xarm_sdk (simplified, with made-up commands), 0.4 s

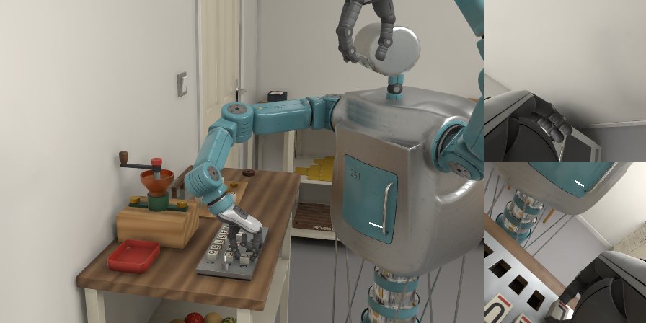R 470 -54 885, 1 -1 -100, -76 64 -1, 12, tips 16 28 124, 15 65 125, 6 45 63. L 451 300 1406, 0 0 -100, -100 0 0, 45, tips 15 -17 124, 21 -77 125, 4 -77 125. Base. Camera 985 899 1471, -45 -84 -30, -89 47 1
right.set_servo_cartesian([469.9, -53.9, 885.2, -179.2, 0.0, -130.2])
right.set_gripper_position(107)
right.move_thumb(15.6, 28.2, 124.2)
right.move_index(15.3, 65.3, 125.4)
right.move_middle(6.0, 45.3, 63.2)
left.set_servo_cartesian([451.1, 300.1, 1406.0, -180.0, 0.0, -90.0])
left.set_gripper_position(395)
left.move_thumb(15.2, -17.2, 124.1)
left.move_index(21.0, -76.6, 125.4)
left.move_middle(4.2, -77.0, 125.1)
base.move(0.0, 0.0, 0.0)

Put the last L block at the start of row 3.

right.set_servo_cartesian([468.3, -52.7, 889.5, -179.1, 0.1, -129.9])
right.set_gripper_position(153)
right.move_thumb(15.5, 24.7, 124.2)
right.move_index(15.3, 68.8, 125.4)
left.set_servo_cartesian([451.2, 300.2, 1406.0, -180.0, 0.0, -89.9])
left.set_gripper_position(396)
left.move_thumb(15.4, -17.1, 124.1)
left.move_index(21.0, -76.4, 125.2)
left.move_middle(4.2, -77.4, 124.9)
base.move(0.1, 0.2, 0.0)
